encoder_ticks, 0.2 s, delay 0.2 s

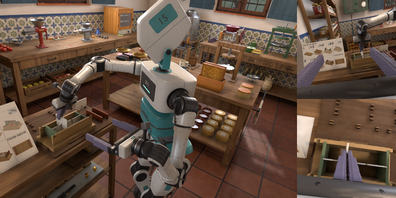R joints 91 22 -97 79 -112 94 112, 591 -193 146, 26 -37 -89, -81 -58 0, 3. L joints 12 23 40 124 -80 93 -33, 420 257 349, 56 -82 -9, -82 -57 -2, 128. Torso joints 377. Base. Camera 539 938 853, -36 -81 -46, -93 35 10
3088,2296,946,2949,770,3121,3319,3,2189,2305,2506,3461,1140,3101,1667,128,377,0,0,2048

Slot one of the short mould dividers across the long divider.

3059,2292,933,2939,750,3094,3328,0,2190,2305,2505,3460,1139,3101,1667,128,377,0,0,2048
